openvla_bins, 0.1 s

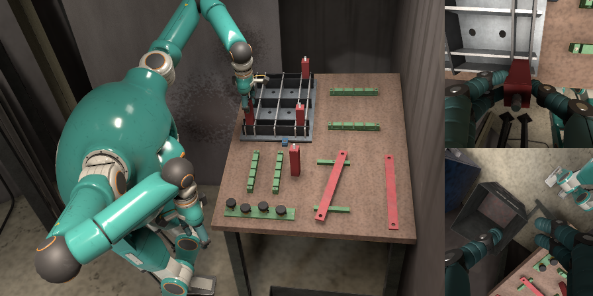R -62 222 1241, 14 71 69, -53 -54 66, 39, tips 0 -29 146, 12 27 147, -12 27 147. L 92 -150 1759, 14 66 74, -18 75 -64, 22, tips 0 19 145, 12 -20 146, -12 -20 147. Base. Camera 1267, -14 -71 -69

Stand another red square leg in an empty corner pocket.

128 128 128 128 128 128 80 128 128 128 128 128 128 128 128 128 128 129 129 128 128 128 14 128 128 128 128 128 128 128 128 128 128 128 128
